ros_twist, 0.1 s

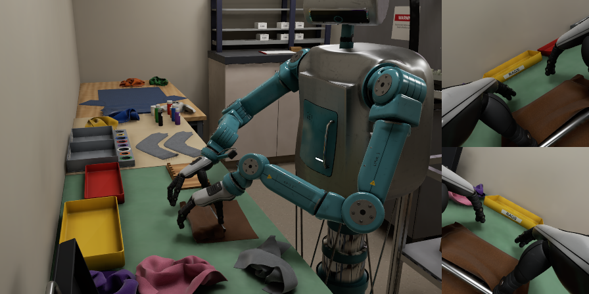R 502 -63 36, 11 29 -95, 99 -1 11, 96, tips 15 -9 124, 21 102 125, 4 102 125. L 502 67 37, 10 -29 -95, -99 1 -11, 96, tips 15 9 124, 21 -102 125, 4 -103 126. Base. Camera 749 1102 589, -27 -91 -31, -96 28 0

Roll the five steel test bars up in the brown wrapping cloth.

right_twist: {linear: {x: -0.029, y: 0.001, z: -0.008}, angular: {x: -0.02, y: -0.16, z: 0.00}}
right_gripper: {position: 0.096}
right_thumb: {thumb_x: 0.000, thumb_y: 0.000, thumb_z: 0.000}
right_index: {index_x: 0.000, index_y: 0.000, index_z: 0.000}
right_middle: {middle_x: 0.000, middle_y: 0.000, middle_z: 0.000}
left_twist: {linear: {x: -0.022, y: -0.004, z: -0.014}, angular: {x: -0.02, y: -0.15, z: 0.00}}
left_gripper: {position: 0.096}
left_thumb: {thumb_x: 0.000, thumb_y: 0.000, thumb_z: 0.000}
left_index: {index_x: 0.000, index_y: 0.000, index_z: 0.000}
left_middle: {middle_x: 0.000, middle_y: 0.000, middle_z: 0.000}
cmd_vel: {linear: {x: 0.000, y: 0.000}, angular: {z: 0.00}}
